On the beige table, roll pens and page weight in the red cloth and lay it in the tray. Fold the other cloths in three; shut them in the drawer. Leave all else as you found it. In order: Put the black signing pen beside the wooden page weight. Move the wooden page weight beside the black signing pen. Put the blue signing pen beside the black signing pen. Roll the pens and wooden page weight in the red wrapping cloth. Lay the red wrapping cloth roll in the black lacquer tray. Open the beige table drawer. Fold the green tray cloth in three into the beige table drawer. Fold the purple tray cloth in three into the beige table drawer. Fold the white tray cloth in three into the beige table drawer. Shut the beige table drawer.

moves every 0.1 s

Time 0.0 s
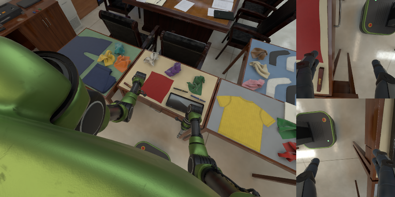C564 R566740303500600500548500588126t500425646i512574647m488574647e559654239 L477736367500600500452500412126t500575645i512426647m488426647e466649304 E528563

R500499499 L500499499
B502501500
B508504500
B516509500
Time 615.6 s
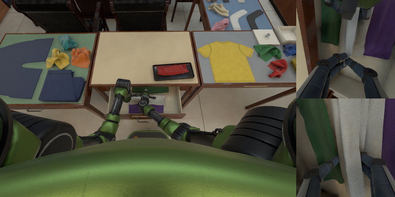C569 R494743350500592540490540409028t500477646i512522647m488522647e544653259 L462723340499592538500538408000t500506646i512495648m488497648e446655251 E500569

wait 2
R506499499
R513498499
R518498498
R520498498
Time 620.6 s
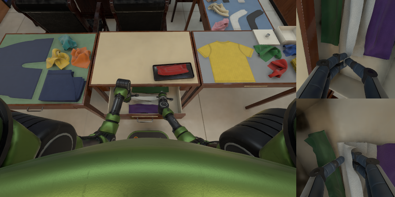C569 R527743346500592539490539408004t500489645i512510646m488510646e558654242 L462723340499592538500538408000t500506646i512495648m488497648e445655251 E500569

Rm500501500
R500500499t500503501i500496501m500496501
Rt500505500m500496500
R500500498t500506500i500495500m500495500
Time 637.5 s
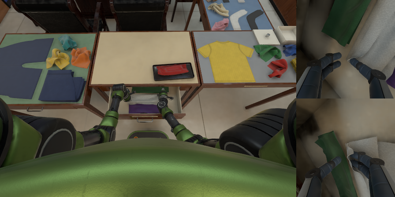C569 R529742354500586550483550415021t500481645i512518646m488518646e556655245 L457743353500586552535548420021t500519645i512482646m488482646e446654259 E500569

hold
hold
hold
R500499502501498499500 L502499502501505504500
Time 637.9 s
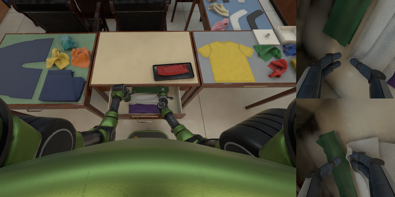C569 R529742354500586551483551415021t500481645i512518646m488518646e556655245 L457743353500585552535549420021t500519645i512482646m488482646e446654258 E500569

R499498504503496497500t500503499i500498499m500498499 L503499504503510507500t500497499i500502499m500503499
R499499505504494496500t500501500i500499500m500499500 L505499506504514509500t500499500i500501500m500501500
R499500506504494496500t500503500i500498500m500498500 L505500506504515509500t500497499i500502499m500502499
R499502505503494497500t500501501i500499501m500499501 L505501506503512508500t500499501i500501501m500501501
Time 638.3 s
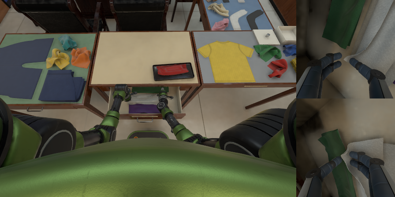C569 R529742355500584554490554416018t500482645i512517646m488517646e556655246 L458743355499583555520554418018t500518645i512483646m488483646e446654259 E500569

R499503505501495497500t500503499i500498499m500498499 L504502506501510506500t500497499i500502500m500502500
R499504505499495497500t500499500i500501500m500501500 L504503505499508505500t500493497i500505498m500506498
R499505504499495497500t500499500i500500501m500500501 L503503505499506504500t500501500i500501500m500500501
R499503503499496497500t500499501i500500501 L503502503499504503500i500499501m500499501
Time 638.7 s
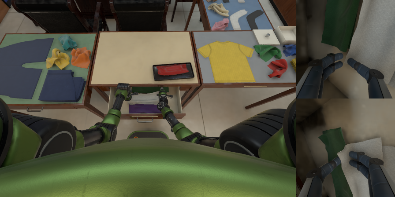C569 R528744357500584554496554416016t500483645i512517646m488516646e555655248 L459744357500583556508555417010t500513643i512486645m488487646e447653262 E500569

R500502501t500503499i500498499m500499499 L502501501t500504502
Rt500509497i500494498m500494498 Lm500499500
Rt500509497i500493498m500494498
Rt500505499i500496499m500496499
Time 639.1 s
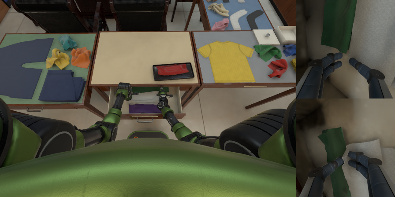C569 R528744358500584554499554416005t500490643i512512645m488512645e554655249 L460744358500584555506555417016t500517645i512484647m488484647e447653263 E500569

Rt500500501i500499500m500499500
hold
Rt500498501i500501501m500501501
Rt500498501
Ri500501501m500501501
hold
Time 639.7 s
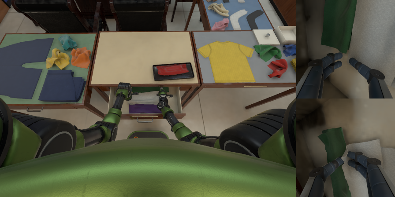C569 R528744358500584554499554416006t500489644i512512646m488512646e554655249 L460744358500584555506555417016t500517645i512484647m488484647e447653263 E500569

hold
hold
hold
Rt500499501
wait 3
R500502499499500500500
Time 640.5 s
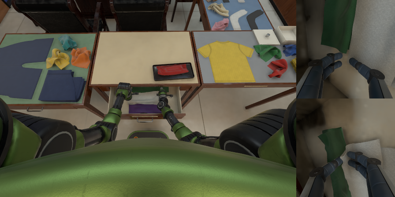C569 R528744358500584554499554416008t500487645i512512646m488512646e554655249 L460744358500584555506555417016t500517645i512484647m488484647e447653263 E500569

R500504498498500500500
R500504496
R499502494497500501500
R499501492497500500500
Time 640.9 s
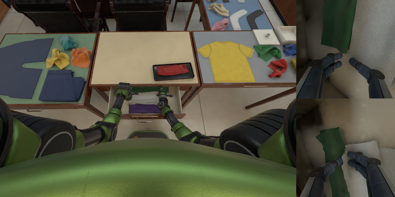C569 R528746357500585552499552415008t500487645i512512646m488512646e554655249 L460744358500584555506555417016t500517645i512484647m488484647e447653263 E500569

R499500491497500500500
R500500491497500500500
R500500491497500500500
hold
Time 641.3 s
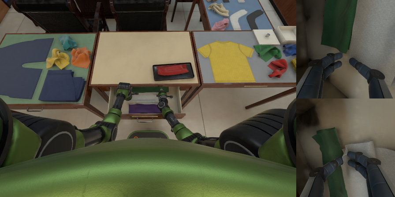C569 R528746354500587549499549413008t500487645i512512646m488512646e555655247 L460744358500584555506555417016t500517645i512484647m488484647e447653263 E500569

hold
hold
R500499499
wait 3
R500498500501500500500i500501500m500501500
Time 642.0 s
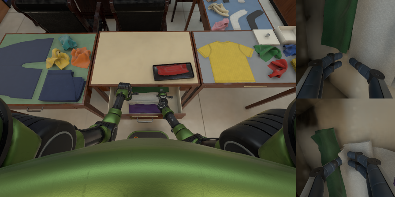C569 R528746353500588548499548412008t500487645i512512646m488512646e555655247 L460744358500584555506555417016t500517645i512484647m488484647e447653263 E500569

R500497500t500496500i500504500m500504500
R500496500502501500500t500492500i500508500m500508500
R500496500502501501500t500491500i500508500m500508500
R501496501503501501500
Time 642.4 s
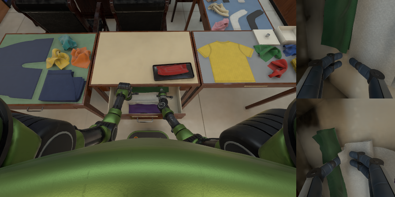C569 R528745354500587550498550413021t500481645i512518646m488518646e556655246 L460744358500584555506555417016t500517645i512484647m488484647e447653263 E500569

R501496501
R501495501503500500500
hold
R500497500502500500500
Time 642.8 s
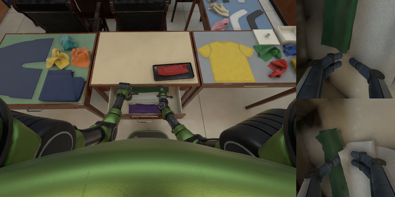C569 R528744354500585552497552415026t500478646i512521646m488521646e556655246 L460744358500584555506555417016t500517645i512484647m488484647e447653263 E500569

hold
hold
R500499499
hold
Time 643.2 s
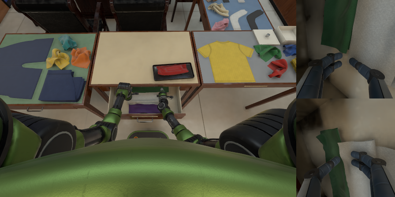C569 R528743354500585553497553415026t500478646i512521646m488521646e556655246 L460744358500584555506555417016t500517645i512484647m488484647e447653263 E500569

hold
hold
R500496498 L500497497
R501493496500501500500 L500494495
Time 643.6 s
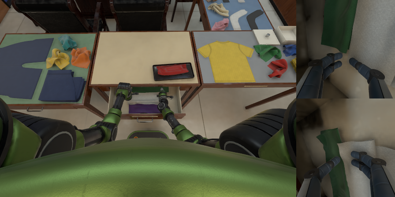C569 R528743354500585553497553415026t500478646i512521646m488521646e556655245 L460744357500584555506555417016t500517645i512484647m488484647e447653263 E500569

R502488492498501501500 L501490491500501501500t500496499i500503499m500503499
R503485488496502501500 L501487487499501501500t500498500i500502500m500502500
R504481485495502501500 L502484483t500496499i500503499m500504499
R505478484494503501500t500496500i500505500m500505500 L503482481499501501500t500498500i500502500m500502500
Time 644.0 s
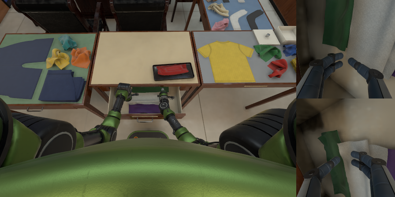C569 R529738350500587549495549413027t500478646i512521646m488521646e558654240 L460740353499584554505554416010t500514645i512486646m488487646e447654259 E500569

R508474482494505502500t500493500i500507500m500507500 L504479478499501501500
R511471481493507503500 L505476477499502501500t500495498i500504499m500504499
R513467479492508504500 L506473475499502501500t500499500i500501500m500501500
R515465478492509504500 L506471474499502501500t500495499i500504499m500504499
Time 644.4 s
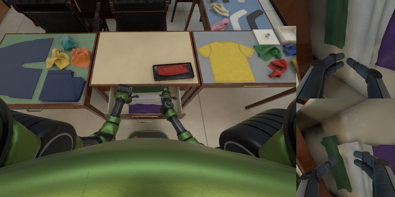C569 R533728344501591542486542410040t500471646i512528646m488527646e562653232 L462732346499585553502553415005t500511644i512489646m488489646e445655250 E500569

R517463476491509504500 L507471473t500501500i500500501m500500501
R521463476492509504500t500496500i500504500m500505500 L508472472499502501500t500497499i500503499m500504499
R527464476493511505500t500490500i500510500m500511500 L509473472t500499502i500503501m500503501
R533465476494513505500 L509475472500501500500t500499502m500503501
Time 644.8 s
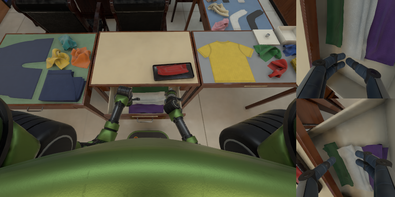C569 R540716337500594534474533409052t500465646i512534646m488534646e564651224 L465723337499585552500552415000t500509645i512492646m488492646e443654241 E500569

R538465475495514505500 L510477471501500500500t500498502i500503501m500503501
R542465475496515504500 L511478471t500499500i500501500m500501500
R544465475496515504500 L511479471502500500500t500494497i500504498m500504498
R545465475496516504500 L511479471t500490495i500508497m500508497
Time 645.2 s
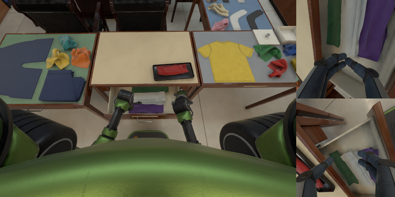C569 R554705329500596529457526413060t500461646i512537646m488538646e562648214 L468715328499584554500554416000t500505644i512495646m488495646e440653233 E500569

R545465475496516504500 L511480471502500500500t500488494i500510496m500510496
R543467477497515504500 L511481472t500493497i500506498m500507498
R531476483 L508486480t500500501i500501500m500501500
R517487491499506501500 L504492489i500500501
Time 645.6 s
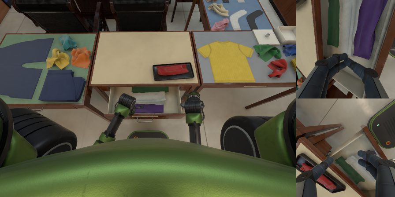C569 R567695322499596526444522420060t500461646i512538646m488538646e554646207 L471710320499584555500555416000t500505645i512496646m488497646e435652227 E500569

R506495496499502500500 Lt500499500
Li500501499
hold
R500500500
Lt500498499m500502499
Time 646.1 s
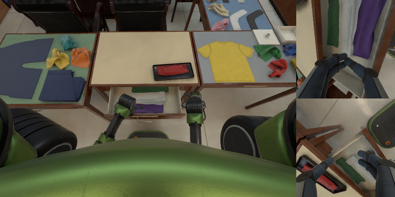C569 R568695321500597526443521420060t500461646i512538646m488538646e553645207 L472709319499584555500555416000t500505645i512496646m488496646e434652226 E500569

R493506504501498499500t500508500i500492500m500492500 Li500502500
R480517513502494498500t500512500i500488500m500488500
R468528520503490497500t500502499i500499500m500498500
R461534524504487496500t500506498i500495499m500495499
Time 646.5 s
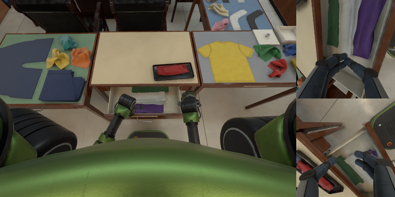C569 R561701326501596528449524417046t500468645i512531646m488531646e557647209 L472709319499584555500555416000t500505645i512496646m488496646e434652226 E500569

R459536525505486496500t500501500i500499500m500499500
R458537525505486496500t500506500i500495500m500496500
R459536525505486496500t500509498i500493499m500493499
R461536524505486496500t500500501i500500501m500500501
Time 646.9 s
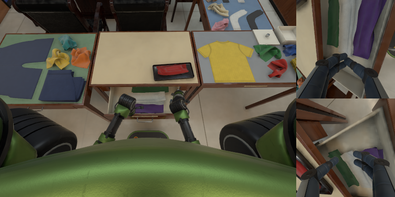C569 R548713334501594533464531412033t500476644i512525646m488526646e563649217 L472709319499584555500555416000t500505645i512496646m488496646e434652226 E500569

R465534524505487496500t500502500i500497500m500497500
R471532523505488496500t500500502i500498501m500499501
R476531522505489497500t500504500i500495500m500496500
R481530521504490497500t500504500i500495500m500496500
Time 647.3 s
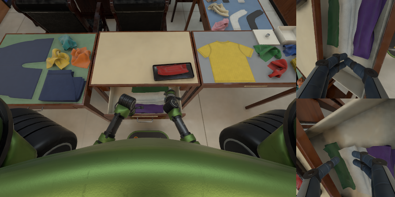C569 R538724342501592538478537410030t500477645i512523647m488524646e563652227 L472709319499584555500555416000t500505645i512496646m488496646e434652226 E500569

R484529520504491497500t500505500i500495500m500495500
R485528520504491496500i500496500m500496500
R486528520505491496500t500501500i500499500m500499500
R487527519505491496500t500506498i500495499m500496499
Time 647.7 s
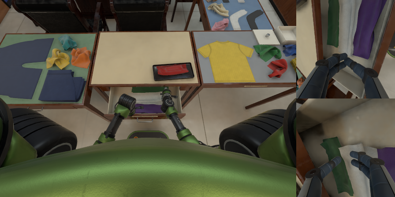C569 R534733349501591543489542410022t500481645i512519647m488520646e560654236 L472709319499584555500555416000t500505645i512496646m488496646e434652226 E500569

R489525516504492497500t500502500i500497500m500497500
R492522513503493498500t500502500i500498500m500499500
R494518510502495498500t500505499i500496499m500496499
R496516508502496499500t500501500i500499500m500499500
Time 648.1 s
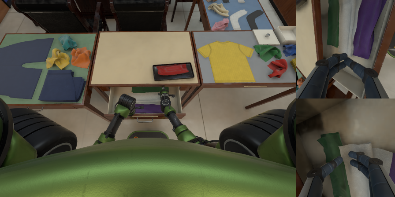C569 R531741354500589546497546411013t500486644i512515646m488517646e557655243 L472709319499584555500555416000t500505645i512496646m488496646e434652226 E500569

R498514505t500504499i500496499m500496499
R499512504t500497501i500502501m500500501
R500509501m500500501
hold
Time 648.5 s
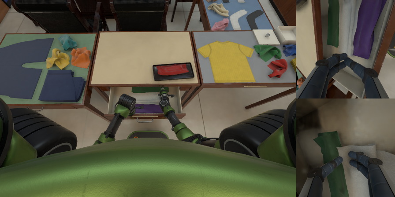C569 R530745355499589546498546411015t500484645i512515647m488516647e555655247 L472709319499584555500555416000t500505645i512496646m488496646e434652226 E500569

R500501500i500501500
hold
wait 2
R500499496
R500499493499500499500
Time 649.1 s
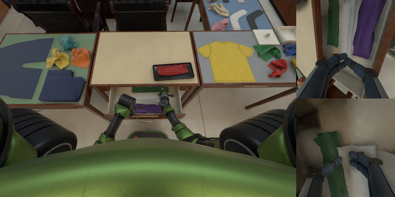C569 R530745355500589546498546411016t500483645i512516646m488516647e555655247 L472710319499584555500555416000t500505645i512496646m488496646e434652226 E500569

R500499490
R499499490498500500500
R499499490498500500500
R500499490498500500500
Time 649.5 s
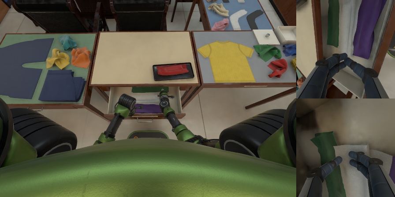C569 R530745352500590544499544410016t500483645i512516646m488516647e556655245 L472709319499584555500555416000t500505645i512496646m488496646e434652226 E500569

R500499492
hold
hold
hold
hold
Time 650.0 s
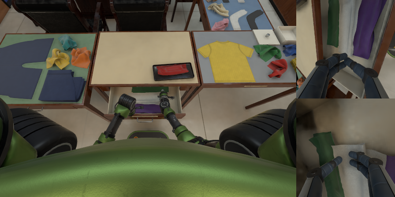C569 R530744351500590544499544410016t500483645i512516646m488516647e557655243 L472709319499584555500555416000t500505645i512496646m488496646e434652226 E500569

R501501500499500500500
R501503499498500500500
R501503497498500500500
R500501495498500500500
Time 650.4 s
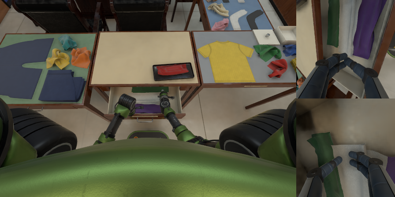C569 R530745350500591542498542409016t500483645i512516646m488516647e557655244 L472709319499584555500555416000t500505645i512496646m488496646e434652226 E500569

R500500493498500500500
R500499492498500500500
R500500492498500500500
R500500493498500500500
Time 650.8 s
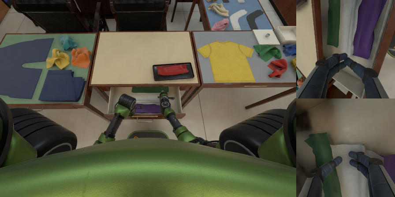C569 R530745348500592540498540408016t500483645i512516646m488516647e557655242 L472709319499584555500555416000t500505645i512496646m488496646e434652226 E500569

R500500495
hold
R500499498
hold
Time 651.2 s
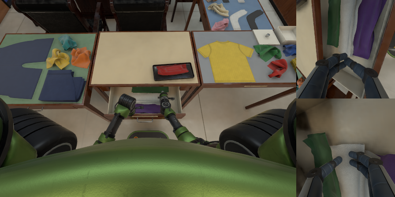C569 R530745347500592539498539408016t500483645i512516646m488516647e557654242 L472709319499584555500555416000t500505645i512496646m488496646e434652226 E500569

hold
hold
R500493500 L503499495
R500486500t500496500i500504500m500504500 L507498490
R502478500500502501500 L514499482501500500500
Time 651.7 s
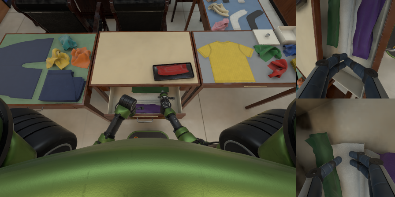C569 R530743347500592539498539408019t500481645i512517646m488518647e558654241 L473709318499584555500555416000t500505645i512496646m488496646e434651225 E500569

R504473499499503501500 L518500476
R506471497499505502500 L521501471502500500500
R508469495498505502500t500496500i500505500m500504500 L521502470
R511468492498507503500t500490500i500511500m500510500 L520502470
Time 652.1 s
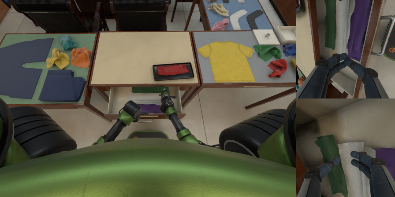C569 R532733346500593538493537408027t500477645i512522646m488522647e560654236 L480710309499582557500557418000t500505645i512496646m488496646e427650225 E500569

R515467488497509504500 L519503471501501499500
R517466485497511504500i500506500 L518504471
R520466483497511504500 L517504471501500499500
R523465481497511504500t500499500 L516505472501500500500
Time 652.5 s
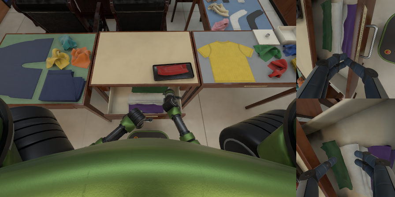C569 R538722342500594534480534408043t500470645i512530647m488529647e562653229 L485711300499582558501558418000t500505645i512496646m488496646e421649226 E500569

R526465480497512504500t500496500i500504500m500504500 L514505474
R532464478497513504500t500488500i500511500m500511500 L512507478
R537464477497515504500t500489500i500511500m500511500 L510508481
R543463475497516504500 L508510484
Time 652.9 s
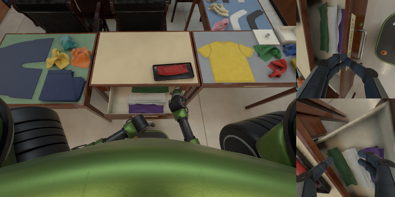C569 R549711335500595531465529411063t500459645i512539647m488539647e562650220 L489713293499581558500558419000t500505645i512496646m488496646e417649230 E500569

R546462475497517505500 L507511485
R548462474497517505500 L506511486
R549461474497517505500 L506511487
R549462473497517504500 L505511487
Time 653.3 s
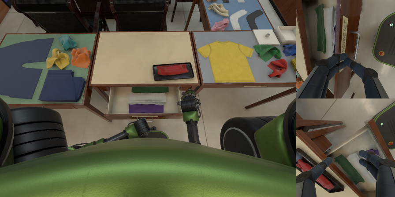C569 R565698326499596528447524419066t500458645i512541647m488541647e556647211 L491717288499581558500558419000t500505645i512496646m488496646e415649233 E500569

R547464475497516504500 L505511488
R534474482497512503500 L504507491
L502504495
R507495496499502500500
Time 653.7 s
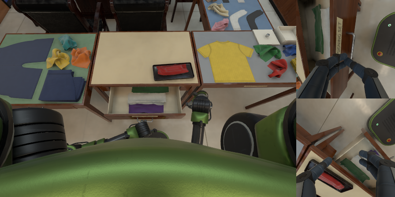C569 R575690321499597526436519426066t500458645i512541647m488541647e548646209 L493719286499581558500558419000t500505645i512496646m488496646e415649235 E500569

hold
hold
hold
L500511498502500500500
L501523495503500500500
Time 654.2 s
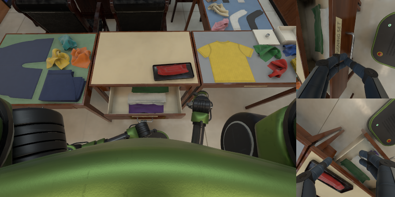C569 R575690320500597526436520425066t500458645i512541647m488541647e547646209 L493721285499581559500559419000t500505645i512496646m488496646e415649235 E500569

L502532494504500500500
L502534494504500500500
L501532495504500499500
L501530497504500499500
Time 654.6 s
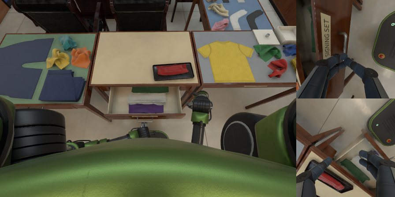C569 R575690320500597525436520425066t500458645i512541647m488541647e547646209 L493732284499578562501562422000t500505645i512496646m488496646e415650239 E500569

L500527499
L501523502503501500500
L501519505
L500516507
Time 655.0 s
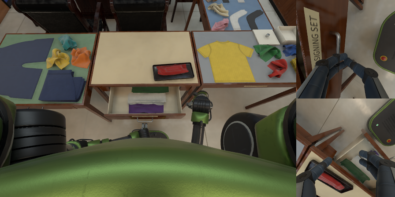C569 R575690320500597526436520425066t500458645i512541647m488541647e547646209 L493740285499576565500565424000t500505645i512496646m488496646e418650240 E500569

L499510506
hold
L500501501
hold
hold
